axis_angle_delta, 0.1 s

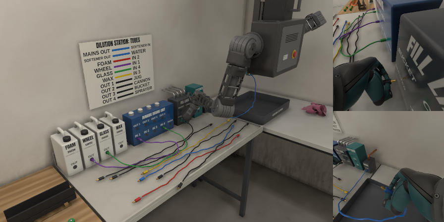R 323 -394 275, -22 41 -89, 97 10 -20, 1, tips 20 36 105, 18 59 108, 6 46 63, -10 44 56. L 482 183 33, 42 -28 -86, 8 -94 34, 1, tips 14 -35 106, 19 -56 109, 7 -46 63, -10 -43 56. Base. Camera -599 1339 789, 68 -62 -39, -68 -73 -3

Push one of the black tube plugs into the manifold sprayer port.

right position: 0.0 0.0 0.0; rotation: -0.75 -0.66 -0.01 0.1; gripper: 0.0; thumb: 0.0 0.8 -0.4; index: 0.2 -0.9 -0.5; middle: 0.0 0.0 0.0; ring: 0.0 0.0 -0.1
left position: -0.2 0.1 0.0; gripper: 0.0; thumb: 0.3 -0.8 -0.4; index: 0.3 1.3 -0.8; middle: 0.0 0.0 -0.1; ring: 0.0 -0.1 -0.1
base: 0.0 0.0 0.0
